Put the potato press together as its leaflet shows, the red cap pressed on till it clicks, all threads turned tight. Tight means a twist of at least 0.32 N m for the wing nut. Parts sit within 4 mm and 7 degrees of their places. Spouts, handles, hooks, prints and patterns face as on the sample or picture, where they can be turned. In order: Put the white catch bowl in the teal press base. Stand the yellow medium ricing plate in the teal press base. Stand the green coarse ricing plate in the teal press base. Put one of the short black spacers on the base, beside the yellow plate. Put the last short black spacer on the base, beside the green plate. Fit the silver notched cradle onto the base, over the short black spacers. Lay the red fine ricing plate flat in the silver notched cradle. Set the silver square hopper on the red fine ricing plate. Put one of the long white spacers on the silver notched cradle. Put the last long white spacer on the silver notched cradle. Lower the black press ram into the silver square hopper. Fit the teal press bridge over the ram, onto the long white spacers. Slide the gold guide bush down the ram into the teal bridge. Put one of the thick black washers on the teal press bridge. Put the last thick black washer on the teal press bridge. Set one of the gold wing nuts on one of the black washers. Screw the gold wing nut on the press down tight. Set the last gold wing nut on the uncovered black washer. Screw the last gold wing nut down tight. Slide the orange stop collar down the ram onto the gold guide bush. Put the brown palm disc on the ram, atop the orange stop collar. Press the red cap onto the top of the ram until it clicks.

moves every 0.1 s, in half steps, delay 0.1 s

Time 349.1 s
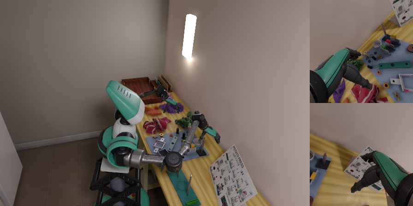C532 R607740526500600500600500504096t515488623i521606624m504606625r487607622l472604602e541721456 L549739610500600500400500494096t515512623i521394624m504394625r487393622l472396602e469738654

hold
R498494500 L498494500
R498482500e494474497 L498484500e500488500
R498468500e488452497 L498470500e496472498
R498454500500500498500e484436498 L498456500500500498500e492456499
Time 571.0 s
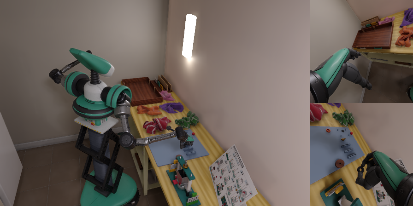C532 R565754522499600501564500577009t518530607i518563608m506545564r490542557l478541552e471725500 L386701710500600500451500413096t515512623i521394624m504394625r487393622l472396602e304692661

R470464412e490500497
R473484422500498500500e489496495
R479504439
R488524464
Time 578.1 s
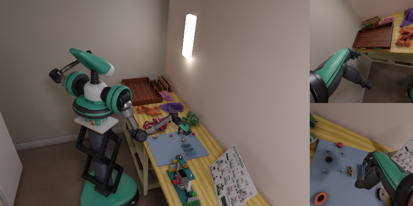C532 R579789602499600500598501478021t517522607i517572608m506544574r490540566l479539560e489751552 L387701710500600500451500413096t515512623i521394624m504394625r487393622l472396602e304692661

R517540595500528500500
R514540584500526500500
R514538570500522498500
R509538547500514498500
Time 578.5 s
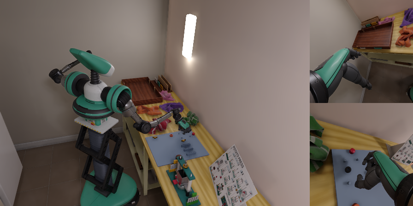C532 R582796618499600500592501461021t517522607i517572608m506544574r490540566l479539560e493748568 L387701710500600500451500413096t515512623i521394624m504394625r487393622l472396602e304692661

R505536527500508500500
R501524512500504500500
hold
hold
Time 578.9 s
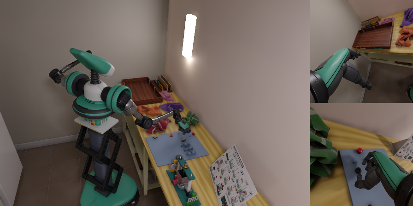C532 R583802623500600500590500456021t517522607i517572608m506544574r490540566l479539560e496745578 L387701710500600500451500413096t515512623i521394624m504394625r487393622l472396602e304692661

hold
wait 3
R502502498
hold
hold
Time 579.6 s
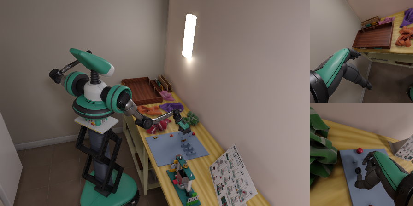C532 R584802623500600500590500456021t517522607i517572608m506544574r490540566l479539560e496745578 L387701710500600500451500413096t515512623i521394624m504394625r487393622l472396602e304692661

hold
R498500500
R498506500
R498510500
R500510500
R500510500
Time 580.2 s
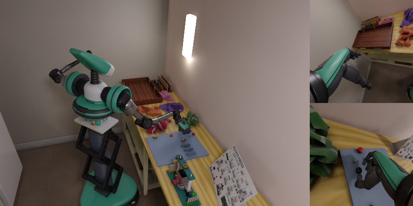C532 R583804623500600500590500456021t517522607i517572608m506544574r490540566l479539560e496745578 L386701710500600500451500413096t515512623i521394624m504394625r487393622l472396602e304692661

R500512500
R498512502
R498510500
R500510500
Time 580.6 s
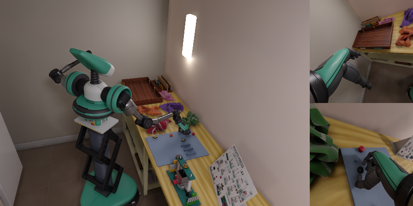C532 R583806623500600500590500456021t517522607i517572608m506544574r490540566l479539560e496744578 L387701710500600500451500413096t515512623i521394624m504394625r487393622l472396602e304692661

R500510500
R500498500
R500498500
hold
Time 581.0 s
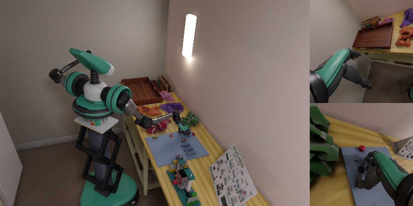C532 R583807623500600500590500456021t517522607i517572608m506544574r490540566l479539560e496744579 L386701709500600500451500413096t515512623i521394624m504394625r487393622l472396602e304692661

hold
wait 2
Rt500502500i500498500
Rt500505500i500495500
hold
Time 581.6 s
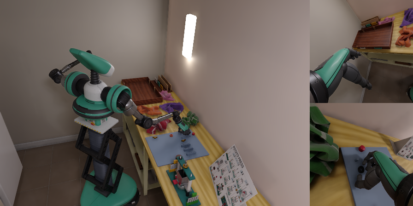C532 R583807623500600500590500456021t517522607i517572608m506544574r490540566l479539560e496744579 L386701710500600500451500413096t515512623i521394624m504394625r487393622l472396602e304692661

Ri500495500
Rt500502500i500495500
Ri500495500
Rt501502500i501495500
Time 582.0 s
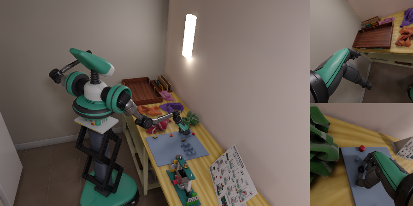C532 R583807623500600500590500456013t517527607i517566608m506544574r490540566l479539560e496744579 L386701710500600500451500413096t515512623i521394624m504394625r487393622l472396602e304692661

Rt500500499i500497500
R500502500t500501499i500498499r500500499l500500499
Rt500503498i501497498m500500497r500500497l500500497
hold
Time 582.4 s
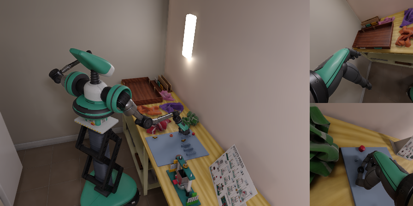C532 R583807623500600500590500456011t517528606i518563608m506544574r490540566l479539559e496744579 L386701710500600500451500413096t515512623i521394624m504394625r487393622l472396602e304692661

R500502500t500504499i501496498m500500497r500500497l501500497
Rt500503499m500500497r500500497
Rm500500497l500501498
Rm500500497r500500497l500500498
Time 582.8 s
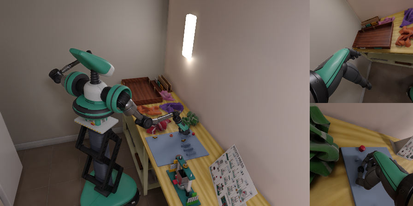C532 R583807623500600500590500456009t518529606i518563608m506544570r491540562l479539556e496744579 L386701710500600500451500413096t515512623i521394624m504394625r487393622l472396602e304692661

hold
Rm500500497r499501498l500501498
hold
hold
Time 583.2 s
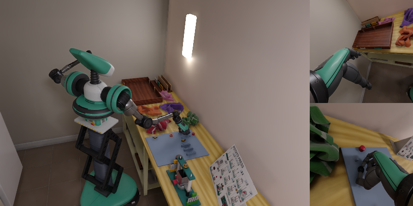C532 R583807623500600500590500456009t518530606i518563608m506544566r490541559l479540553e496744579 L386701710500600500451500413096t515512623i521394624m504394625r487393622l472396602e304692661

R500494500r500501499
R500488500
R500484500
R500480498
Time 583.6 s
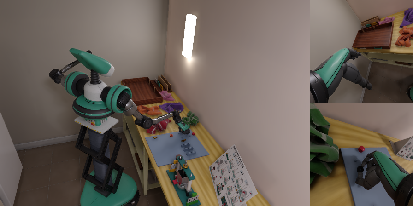C532 R583805623500600500590500456009t518530606i518563608m506544565r490542558l478541553e495745578 L387701710500600500451500413096t515512623i521394624m504394625r487393622l472396602e304692661

R500468498
R499460492
R498456466
R497456435
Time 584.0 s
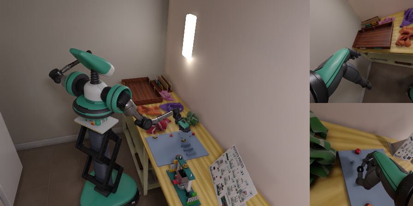C532 R583798622500600500590500456009t518530606i518563608m506544565r490542558l478541553e495745577 L386701710500600500451500413096t515512623i521394624m504394625r487393622l472396602e304692661

R494456411
R491458400
R492458396
R494458397
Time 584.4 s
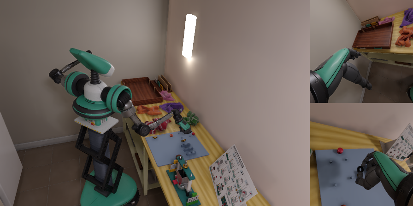C532 R581789603500600500590500456009t518530606i518563608m506544565r490542558l478541553e491750563 L387701710500600500451500413096t515512623i521394624m504394625r487393622l472396602e304692661

R494460397
R494460395500500500500e480498427
R494458395e482496429
R494458397e481494439
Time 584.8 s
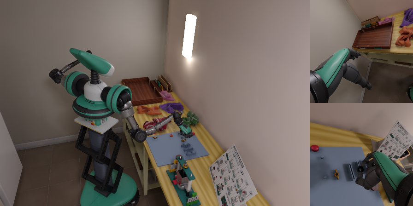C532 R579779578500600501590500457009t518530606i518563608m506544565r490542558l478541553e485751544 L387701710500600500451500413096t515512623i521394624m504394625r487393622l472396602e304692661

R492460396500500502500e478494445
R492458396
R492458396
R494458397
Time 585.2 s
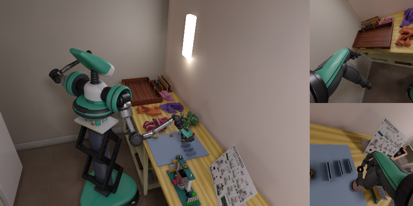C532 R578771556499600501590501457009t518530606i518563608m506544565r490542558l478541553e480749533 L386701710500600500451500413096t515512623i521394624m504394625r487393622l472396602e304692661

R494460397
R494460397
R492458396e486482460
R492458396
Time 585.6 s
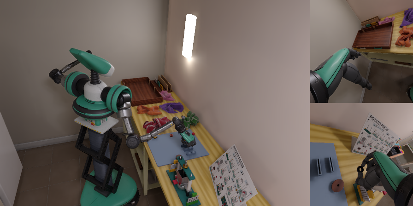C532 R576762534499600502590501457009t518530606i518563608m506544565r490542558l478541553e477746525 L387701710500600500451500413096t515512623i521394624m504394625r487393622l472396602e304692661

R494458395
R494458395
R494458397
R492460396
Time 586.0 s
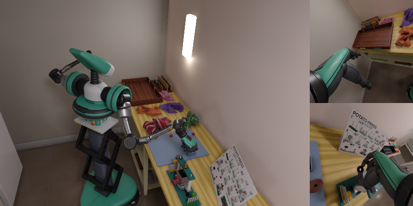C532 R575754514499600502590501457009t518530606i518563608m506544565r490542558l478541553e476743520 L386701710500600500451500413096t515512623i521394624m504394625r487393622l472396602e304692661

R492458396500500500500
R494458397
R494458397
R492462396
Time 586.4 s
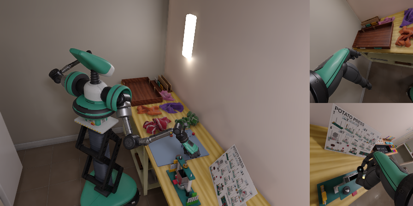C532 R573745489499600503591502458009t518530606i518563608m506544565r490542558l478541553e478736512 L386701710500600500451500413096t515512623i521394624m504394625r487393622l472396602e304692661

R492474396e506466468
R493494401
R495524425498500500500
R497550453
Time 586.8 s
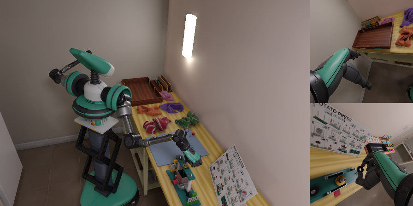C532 R572743469499600503591502458009t518530606i518563608m506544565r490542558l478541553e480731507 L386701709500600500451500413096t515512623i521394624m504394625r487393622l472396602e304692661

R499556478
R501546494
R500526502
R498510502
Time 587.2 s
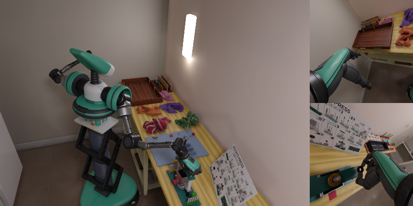C532 R572753466499600502591501458009t518530606i518563608m506544565r490542558l478541553e478733508 L387701710500600500451500413096t515512623i521394624m504394625r487393622l472396602e304692661

Rt499502499i501495498r500501499l500500499
hold
hold
hold
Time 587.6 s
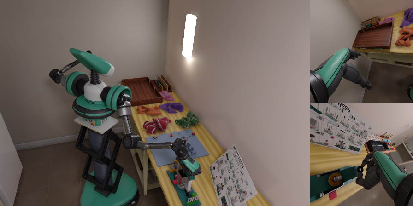C532 R571753466500600502591501458009t518530607i518563608m506544565r490542557l478541552e478733509 L386701710500600500451500413096t515512623i521394624m504394625r487393622l472396602e304692661

hold
hold
R500498502
hold
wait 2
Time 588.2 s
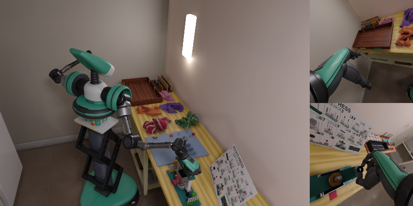C532 R572753467500600502591501458009t518530607i518563608m506544565r490542557l478541552e478733509 L386701710500600500451500413096t515512623i521394624m504394625r487393622l472396602e304692661

R500502498
R500506496
R501508494
R501510494
R500510498
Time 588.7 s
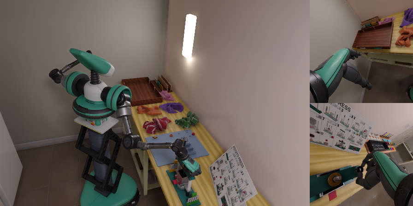C532 R572754466499600502591501458009t518530607i518563608m506544565r490542557l478541552e478733509 L386701710500600500451500413096t515512623i521394624m504394625r487393622l472396602e304692661

R500510500
R500510500
R500512500
R500512500
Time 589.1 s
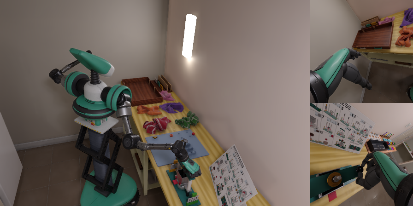C532 R572757466500600502591501458009t518530607i518563608m506544565r490542557l478541552e477734509 L386701710500600500451500413096t515512623i521394624m504394625r487393622l472396602e304692661

R500512500
R500512500
R500512500
R500510500
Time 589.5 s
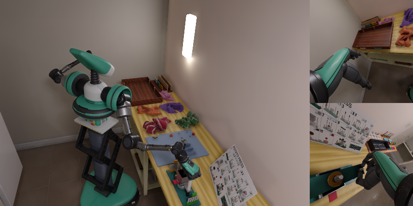C532 R572759466500600502591501458009t518530607i518563608m506544565r490542557l478541552e477735510 L386701710500600500451500413096t515512623i521394624m504394625r487393622l472396602e304692661

R500508500
hold
R500500500
hold
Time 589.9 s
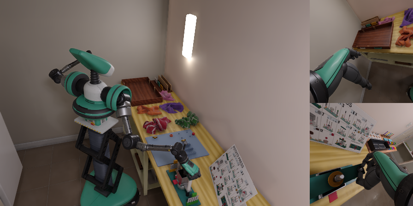C532 R572760466500600502591501458008t517530606i518563608m506544565r490542557l478541552e477735510 L386701710500600500451500413096t515512623i521394624m504394625r487393622l472396602e304692661

hold
hold
hold
hold
Rt500501499i500497499
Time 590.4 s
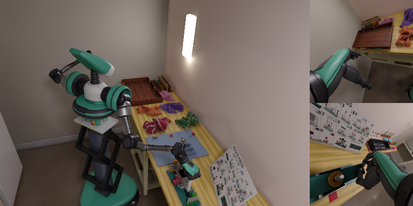C532 R572760466500600502591501458008t517530606i518563608m506544565r490542557l478541552e477735510 L386701710500600500451500413096t515512623i521394624m504394625r487393622l472396602e304692661

Rt500501500i500499500
Rt500499500i500501500
Rt500498500i500502500
Rt500497500i500503500
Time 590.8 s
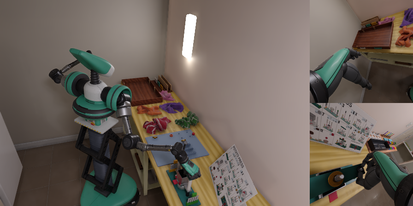C532 R572760466500600502591501458009t517530606i518563608m506544565r490542557l478541552e477735510 L386701710500600500451500413096t515512623i521394624m504394625r487393622l472396602e304692661

Rt500496500i500504500m500500501r500500501l500500501
Rt499493500i499507500m500499505r500498503l500499504
Rt499495500m500500506r500497504l500499503
Ri499504500m500500506r500498504
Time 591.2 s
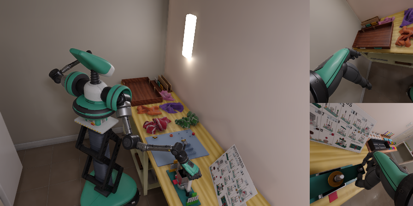C532 R572760466500600502591501458020t516522606i518571608m506543569r490540560l478540555e477735510 L386701710500600500451500413096t515512623i521394624m504394625r487393622l472396602e304692661

Rm500500504r500499503l501499503
Rm500500503
Rr500500502l501499503
Rr500500502
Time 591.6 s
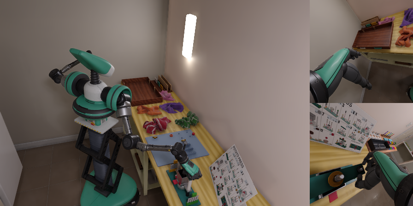C532 R572760466500600502591501458021t516522606i517572608m506543574r490539564l479539558e477735510 L386701710500600500451500413096t515512623i521394624m504394625r487393622l472396602e304692661

Rl500500502
Rr500501501
R500490500r500501501
R500468500
R500454500
R500454500
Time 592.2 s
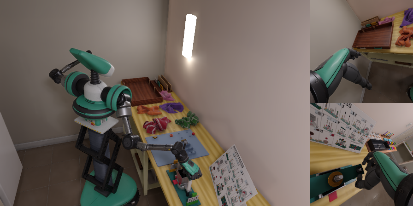C532 R572756466500600502591501458021t516522606i517572608m506544574r490540566l479539560e478733509 L387701710500600500451500413096t515512623i521394624m504394625r487393622l472396602e304692661

R500466500
hold
R500496500
hold
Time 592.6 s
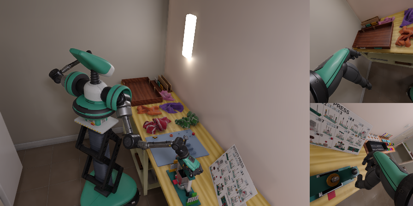C532 R572750466500600502591501458021t516522606i517572608m506544574r490540566l479539560e479732508 L386701710500600500451500413096t515512623i521394624m504394625r487393622l472396602e304692661

hold
Rt500499501i499501501m500500501
Rt501495508i499507509m499500510r500499504
Rt501485516i500519516m498508530r499499521l502496510
Rt502474515i502528513m498536545r497521547l499507535
Rt499473508i504523506m498558538r497551550l495538547
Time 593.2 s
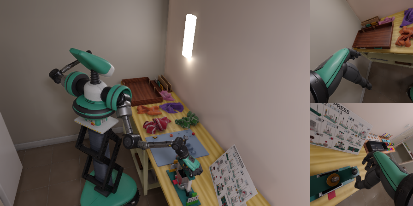C532 R572750466500600502591501458041t517511619i516588622m505547597r490538581l480536567e479732508 L386701710500600500451500413096t515512623i521394624m504394625r487393622l472396602e304692661

Rt499483501i505511500m500551518r498563530l491565529
Rt498493499i503504499r500545507l493553506
Rt498497499i501502500m500510499r501518498l499523495
Rr500507498l501509496
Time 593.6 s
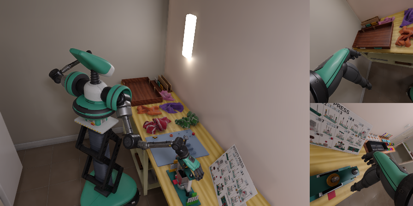C532 R572750466500600502591501458096t516489623i521605624m504604626r487603623l471597606e479732508 L386701710500600500451500413096t515512623i521394624m504394625r487393622l472396602e304692661

Rl501504498
Rl500504498
Rl500502499
Rl500502499
R500492500
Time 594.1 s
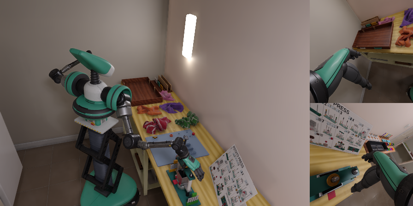C532 R572750466500600502591501458096t515488623i521606624m504606625r487607621l472604602e479732508 L386701710500600500451500413096t515512623i521394624m504394625r487393622l472396602e304692661

R500468500
R500440502500498500500
R499416506500496500500
R494410519500492500500t500509501i500493501m500496500r500495500l500497502
